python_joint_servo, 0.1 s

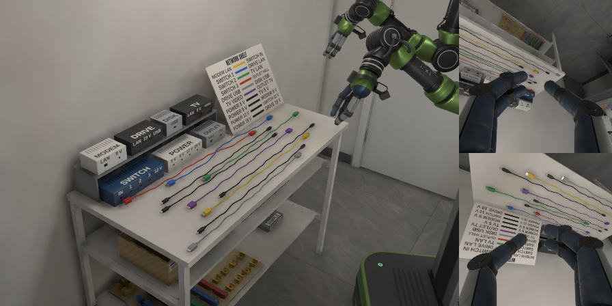R joints -2 -4 129 -41 -98 -95, 492 -280 1162, 43 0 -90, -1 100 0, 24, tips 0 -21 145, 12 20 146, -12 20 146. L joints -3 -4 129 -41 -99 -95, 493 275 1163, 43 -1 -90, 1 100 0, 24, tips 0 21 145, 12 -20 147, -12 -20 147. Torso joints 834. Base. Camera 669 1524 1764, 9 -85 -51, -99 -12 3
right.servo_j([-0.034, -0.071, 2.254, -0.717, -1.712, -1.658])
right.gripper.move(0.024)
right.move_thumb(0.000, -0.021, 0.145)
right.move_index(0.012, 0.020, 0.146)
right.move_middle(-0.012, 0.020, 0.146)
left.servo_j([-0.047, -0.065, 2.250, -0.721, -1.722, -1.656])
left.gripper.move(0.024)
left.move_thumb(0.000, 0.021, 0.145)
left.move_index(0.012, -0.020, 0.147)
left.move_middle(-0.012, -0.020, 0.147)
torso.move(0.834)
base.move(0.000, 0.000, 0.000)

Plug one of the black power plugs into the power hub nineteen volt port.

right.servo_j([-0.033, -0.074, 2.248, -0.716, -1.705, -1.653])
right.gripper.move(0.025)
right.move_index(0.012, 0.021, 0.147)
right.move_middle(-0.012, 0.021, 0.147)
left.servo_j([-0.045, -0.069, 2.245, -0.719, -1.714, -1.652])
torso.move(0.832)
